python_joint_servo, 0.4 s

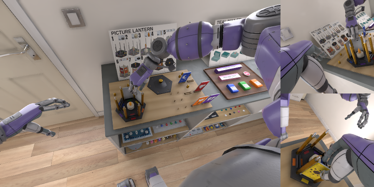R joints 100 49 -114 93 -47 48 87, 420 -134 948, 9 10 -99, -32 94 6, 22, tips 15 28 124, 24 65 126, 6 65 125, -10 40 65. L joints 4 32 16 119 85 -72 -35, 366 207 993, 12 -45 -88, -67 62 -40, 96, tips 15 12 123, 21 -106 124, 4 -106 125, -13 -107 122. Torso joints 515. Base. Head -21 55. Camera 100 -25 1400, 54 -20 -82, -35 -94 0
right.servo_j([1.752, 0.856, -1.993, 1.630, -0.825, 0.837, 1.522])
right.gripper.move(0.022)
right.move_thumb(0.015, 0.028, 0.124)
right.move_index(0.024, 0.065, 0.126)
right.move_middle(0.006, 0.065, 0.125)
right.move_ring(-0.010, 0.040, 0.065)
left.servo_j([0.062, 0.564, 0.288, 2.077, 1.482, -1.254, -0.611])
left.gripper.move(0.096)
left.move_thumb(0.015, 0.012, 0.123)
left.move_index(0.021, -0.106, 0.124)
left.move_middle(0.004, -0.106, 0.125)
left.move_ring(-0.013, -0.107, 0.122)
torso.move(0.515)
base.move(0.000, 0.000, 0.000)
head.move(-0.359, 0.956)

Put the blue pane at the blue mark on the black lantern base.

right.servo_j([1.826, 0.874, -2.005, 1.670, -0.809, 0.869, 1.565])
right.move_thumb(0.014, 0.028, 0.124)
left.servo_j([0.058, 0.561, 0.284, 2.069, 1.480, -1.253, -0.618])
torso.move(0.517)
